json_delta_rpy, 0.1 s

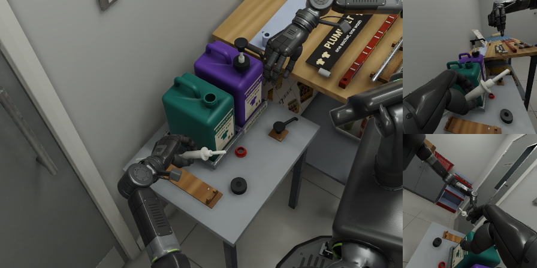R 371 -291 363, 11 46 -88, 34 82 46, 50, tips 15 15 124, 24 79 126, 6 79 125, -9 41 66, -22 40 59. L 535 -45 235, -34 -43 -83, -30 89 -34, 16, tips 16 -31 124, 24 -63 125, 6 -62 126, -10 -43 56, -22 -42 51. Base. Camera 127 541 1397, 29 -47 -83, -91 -41 -8

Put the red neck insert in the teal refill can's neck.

{"left": {"position": {"x": -2.6, "y": -0.6, "z": -13.4}, "rotation": {"roll": 2.3, "pitch": -2.5, "yaw": -2.6}, "grip": 0.02}}
